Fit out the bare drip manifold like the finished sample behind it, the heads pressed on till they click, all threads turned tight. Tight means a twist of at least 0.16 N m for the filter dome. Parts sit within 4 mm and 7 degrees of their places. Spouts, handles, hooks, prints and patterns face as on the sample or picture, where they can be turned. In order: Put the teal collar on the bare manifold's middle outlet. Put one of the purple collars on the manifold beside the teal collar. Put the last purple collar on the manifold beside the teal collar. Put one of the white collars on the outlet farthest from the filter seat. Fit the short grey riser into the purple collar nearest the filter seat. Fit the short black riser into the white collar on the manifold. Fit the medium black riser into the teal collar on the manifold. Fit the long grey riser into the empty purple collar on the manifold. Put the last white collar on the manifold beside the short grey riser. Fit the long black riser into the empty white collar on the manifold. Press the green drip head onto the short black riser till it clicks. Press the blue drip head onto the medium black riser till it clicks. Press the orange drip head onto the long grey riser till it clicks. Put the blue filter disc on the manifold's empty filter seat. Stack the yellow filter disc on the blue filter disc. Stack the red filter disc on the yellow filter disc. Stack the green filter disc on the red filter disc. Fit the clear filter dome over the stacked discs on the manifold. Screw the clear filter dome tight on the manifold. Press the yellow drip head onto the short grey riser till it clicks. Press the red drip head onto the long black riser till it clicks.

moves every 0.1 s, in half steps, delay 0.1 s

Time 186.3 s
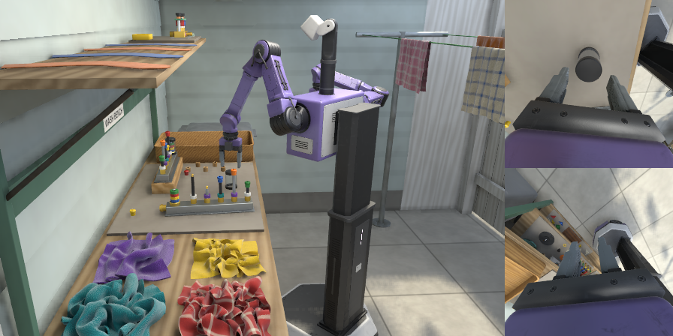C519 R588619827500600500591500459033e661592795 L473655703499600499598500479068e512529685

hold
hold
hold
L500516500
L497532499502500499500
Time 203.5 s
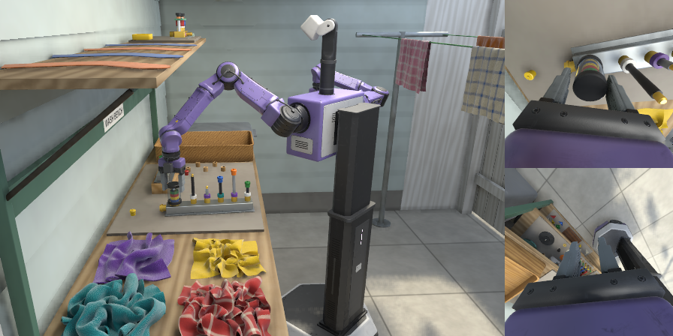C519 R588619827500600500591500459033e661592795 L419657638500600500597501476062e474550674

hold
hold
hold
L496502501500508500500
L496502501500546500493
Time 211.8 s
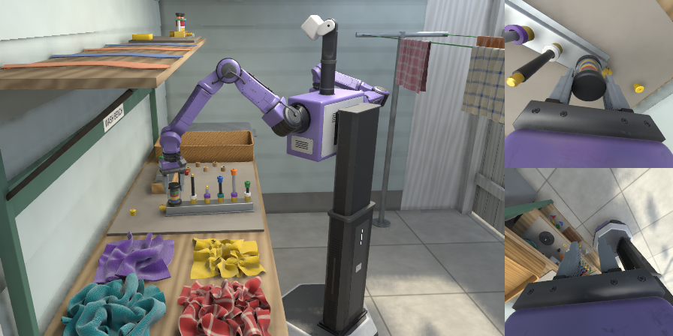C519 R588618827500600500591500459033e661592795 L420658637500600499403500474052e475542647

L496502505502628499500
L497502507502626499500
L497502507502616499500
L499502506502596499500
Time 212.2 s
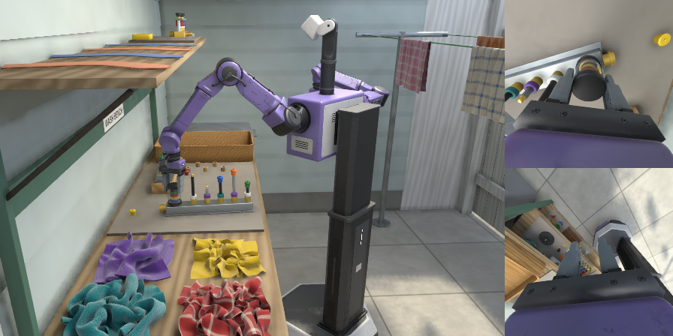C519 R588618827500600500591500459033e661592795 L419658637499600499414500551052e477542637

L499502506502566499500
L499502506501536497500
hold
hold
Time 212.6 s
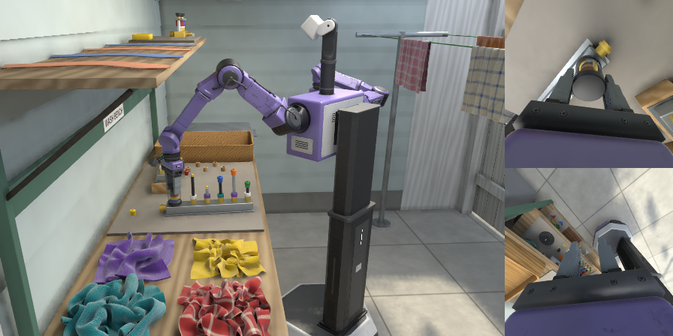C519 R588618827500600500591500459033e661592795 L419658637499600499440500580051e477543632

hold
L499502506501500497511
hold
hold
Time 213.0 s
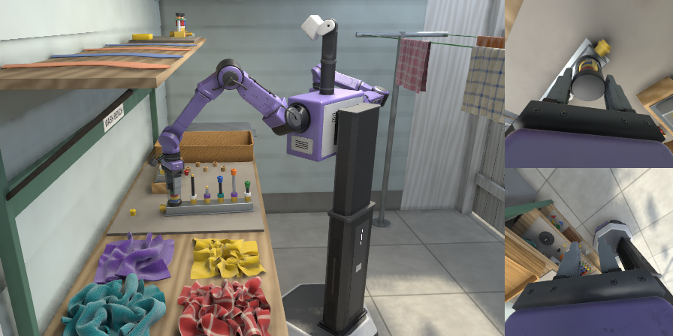C519 R588619827500600500591500459033e661592795 L419658638500600500440500580062e477543632

hold
L502502499500476500500
L502502499500436500500
L502502499500400500500
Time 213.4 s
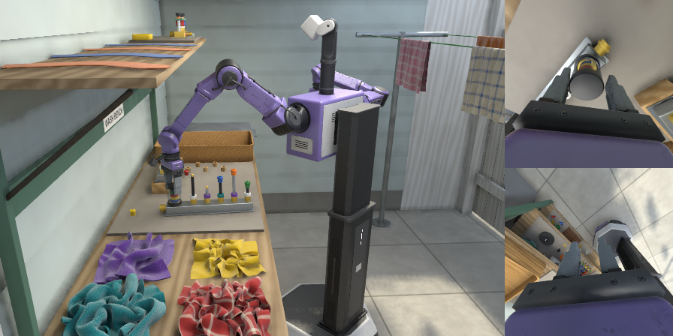C519 R588618827500600500591500459033e661592795 L419658638500600500428500570062e477543634

L500502500500384500500e494492559
L500502500500380500500
L500502500500382500500
L500502500500382500500
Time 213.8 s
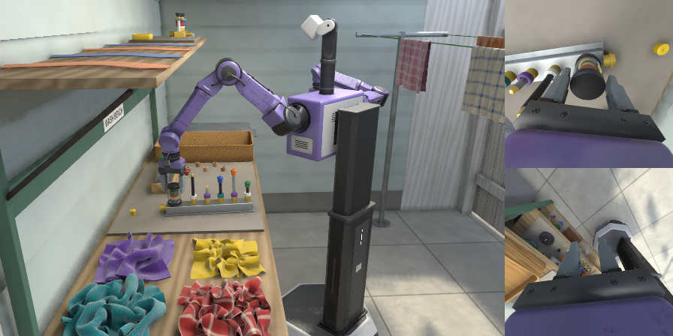C519 R588619827500600500591500459033e661592795 L419658638500600500400500501062e475542645

L500502500500382500500
L500502500500380500500
L500502500500380500500e497508554
L500502500500392500500
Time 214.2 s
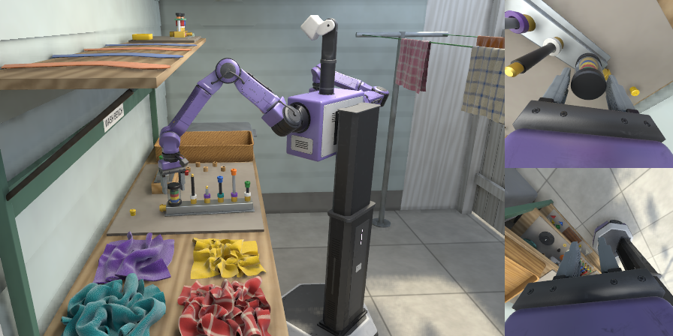C519 R588619827500600500591500459033e661592795 L419658638500600500428500431062e475543654

L500502500500410500500
L500502500500438500500
L499502498500468500500
hold
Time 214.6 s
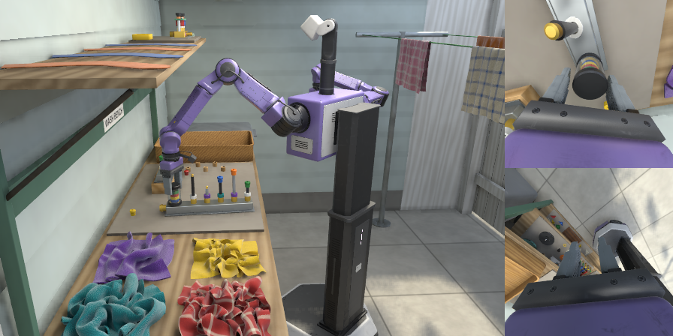C519 R588619827500600500591500459033e661592795 L419658638500600500465500406062e474544660

L500502500
hold
hold
L500502500500500500483
hold
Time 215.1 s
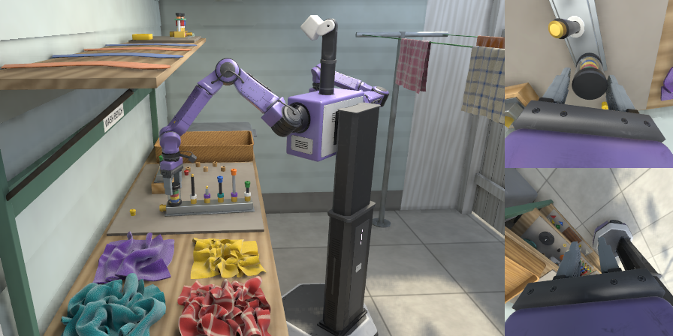C519 R588619827500600500591500459033e661592795 L419658638500600500466500406052e474544660

hold
hold
L501502502500522500492
L501502502500560500500
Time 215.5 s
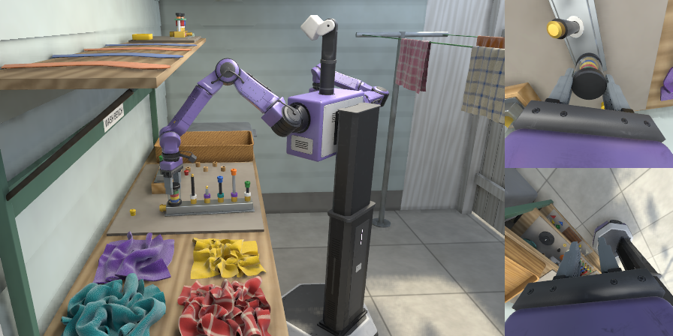C519 R588619827500600500591500459033e661592795 L419658638500600500463500407052e474544659

L501502502500594500500
L500502500500610500500e504492459
L500502500500614500500
L500502500500612500500
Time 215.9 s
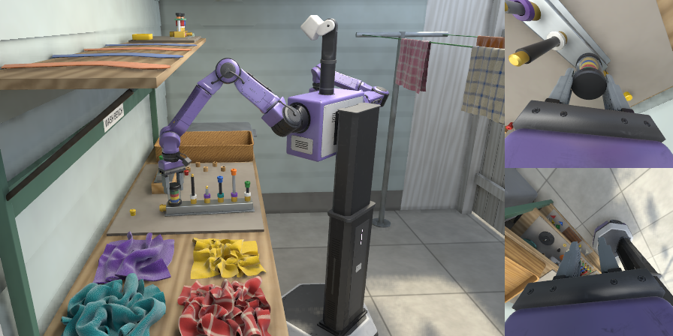C519 R588619827500600500591500459033e661592795 L419658638500600500414500449052e475542652

L500502500500612500500
L499502498500612500500
L497502499500612500500
L497502499502612499500e504502452
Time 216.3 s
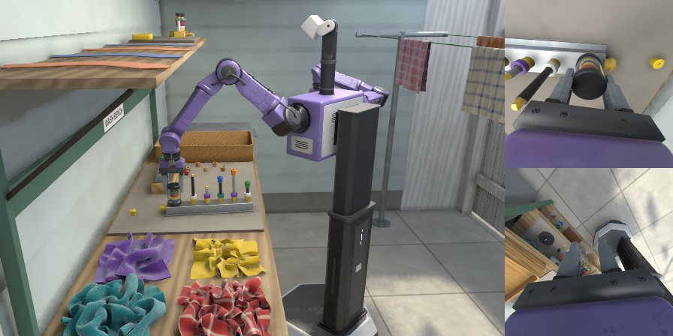C519 R588619827500600500591500459033e661592795 L420658638500600499402500519052e476542643

L497502499502612499500
L494502499502612499500
L494502499500602500500
L494502499500584500500
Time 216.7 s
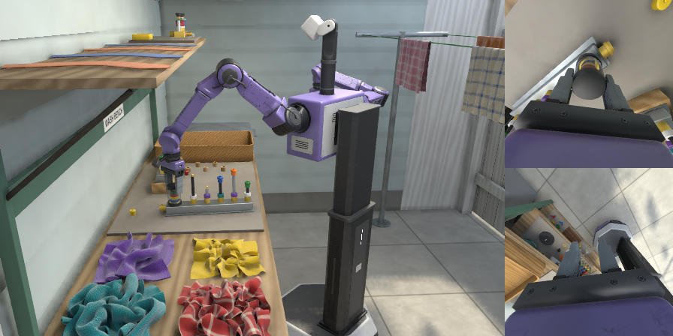C519 R588619827500600500591500459033e661592795 L420658638500600499438501578052e477543633

L494502499501556502500
L493502500501528502500
hold
hold
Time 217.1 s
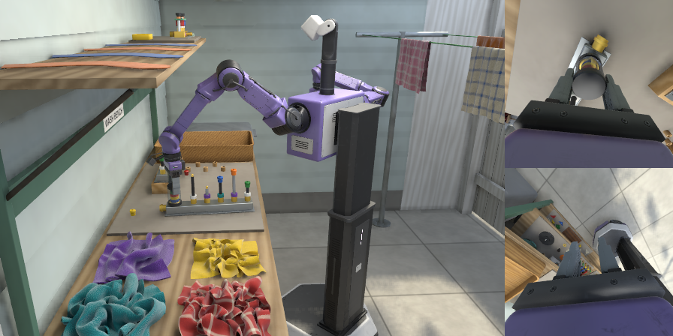C519 R588619827500600500591500459033e661592795 L420658638500600499460501592052e477544630

L494502502501500502510
hold
hold
hold
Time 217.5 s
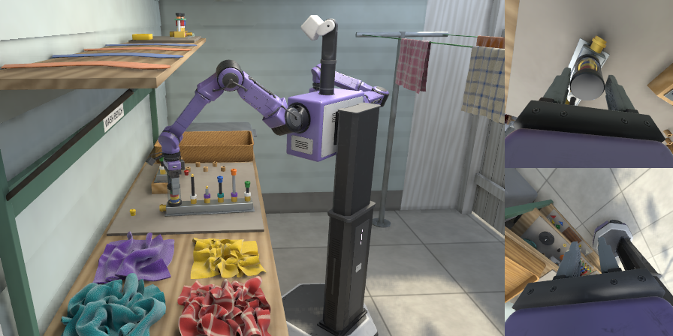C519 R588619827500600500591500459033e661592795 L419658638500600500460500592062e477544630

L502502499502492499500
L502502499502454499500
L500502500500412500500
L500502500499384498500
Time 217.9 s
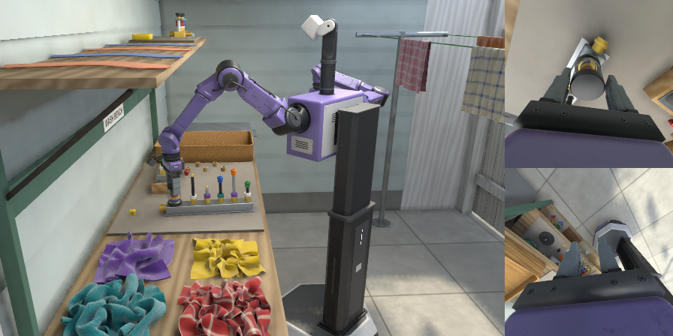C519 R588618827500600500591500459033e661592795 L419658638500600500438500578062e477543633

L500502500500376500500
L500502500500374500500
L500502500500376500500
L500502500500376500500e493500562
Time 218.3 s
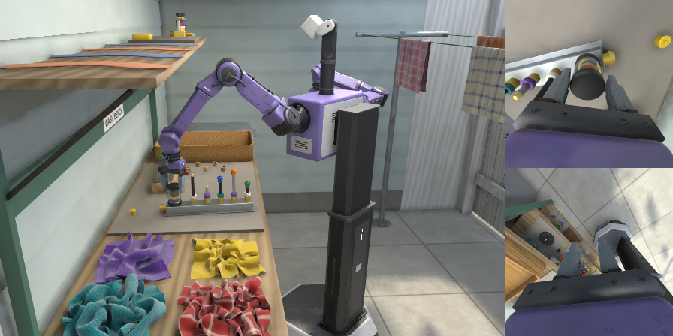C519 R588619827500600500591500459033e661592795 L419658638500600500400500509062e476542643

L500502500500376500500
L500502500500376500500
L500502500500376500500
L500502500500376500500
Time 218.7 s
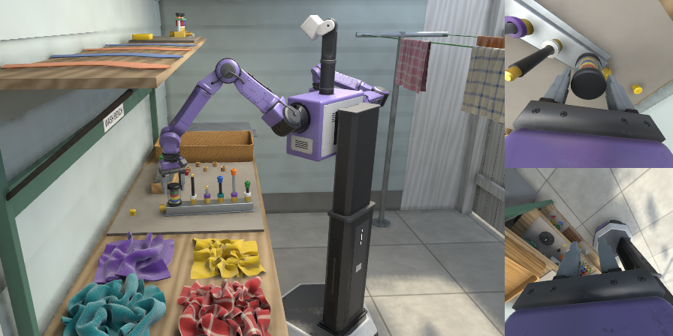C519 R588619827500600500591500459033e661592795 L419658638500600500424500435062e475543654

L502502499502376499500
L500502500502376499500e497516550
L500502500500376500500
L500502500500376500500
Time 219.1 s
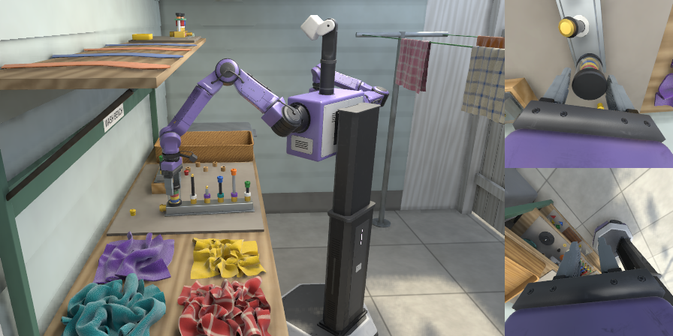C519 R588619827500600500591500459033e661592795 L419658638500600500495500400062e474545663

L500502500500378500500
L500502500500394500500
L499502498500418500500
L500502500500452500500
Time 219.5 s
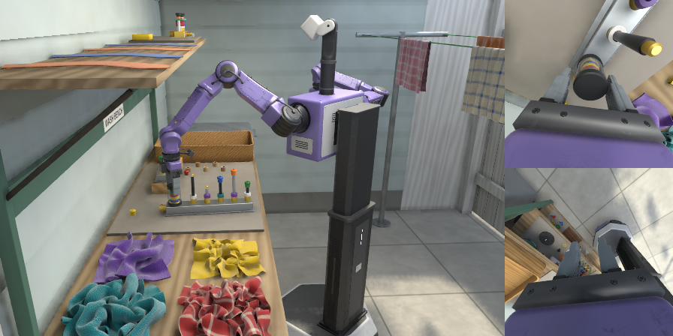C519 R588619827500600500591500459033e661592795 L419658638500600500560500420062e474548669

hold
hold
hold
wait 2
L499502498500500500484
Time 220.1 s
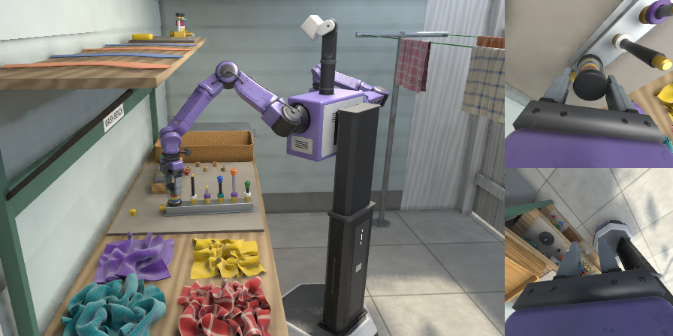C519 R588619827500600500591500459033e661592795 L419658638500600500567500425062e474548670

hold
L500502500
hold
L497502502501524502500e502498499
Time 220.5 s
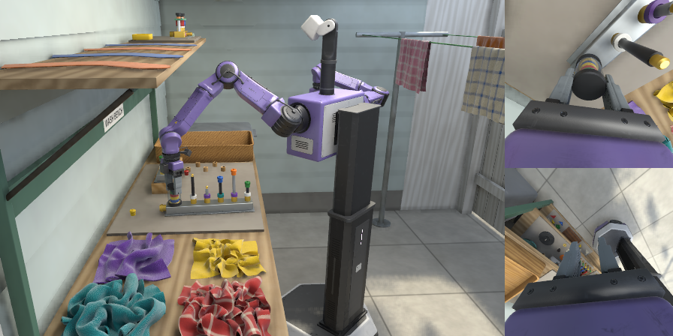C519 R588618827500600500591500459033e661592795 L419658638501600500567500426051e474548670

L497502502501564502493
L497502502500600500504
L498502504500616500500
L498504504500620500500
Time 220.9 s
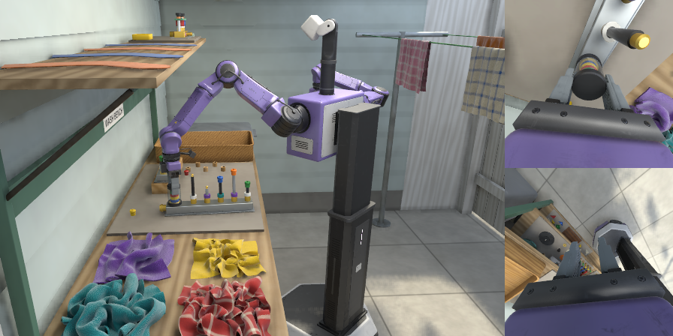C519 R588619827500600500591500459033e661592795 L419658638500600500521500402051e474547666

L498504504500622500500
L498502501502622499500e503486457
L498502501502622499500
L498502501500622500500
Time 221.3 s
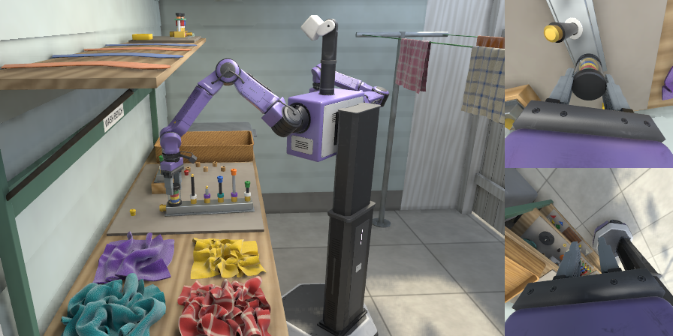C519 R588619827500600500591500459033e661592795 L419659638500600500447500415051e474544658

L497502502500622500500
L497502502502620499500
L497502502502620499500
L497502502502620499500
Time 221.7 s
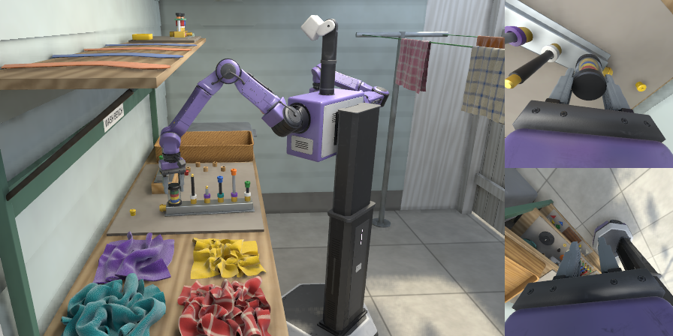C519 R588619827500600500591500459033e661592795 L419659638500600499403500477051e475542649

L497502502502622499500e504498447
L497502502502622499500
L497502502502622499500
L497502502500610500500
